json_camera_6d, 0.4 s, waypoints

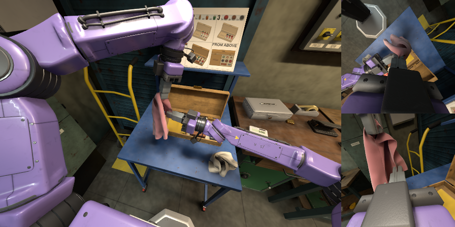R -4 2 497, -91 -31 29, 42 -56 72, 2. L -26 -68 415, -21 76 62, -41 -64 64, 2. Base. Camera 1412, 0 -72 -69
{"right": {"position": [-0.004, 0.002, 0.497], "rotation": [0.063, -0.771, -0.634, 0.417, -0.557, 0.718], "gripper": 0.002}, "left": {"position": [-0.026, -0.068, 0.415], "rotation": [-0.885, 0.120, -0.450, -0.414, -0.644, 0.644], "gripper": 0.002}, "base": [0.000, 0.000, 0.000]}

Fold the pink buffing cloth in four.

{"right": {"position": [0.002, 0.006, 0.474], "rotation": [-0.194, -0.765, -0.614, 0.380, -0.636, 0.672], "gripper": 0.001}, "left": {"position": [-0.054, -0.061, 0.409], "rotation": [-0.791, 0.341, -0.508, -0.607, -0.539, 0.583], "gripper": 0.015}, "base": [0.000, 0.000, 0.000]}
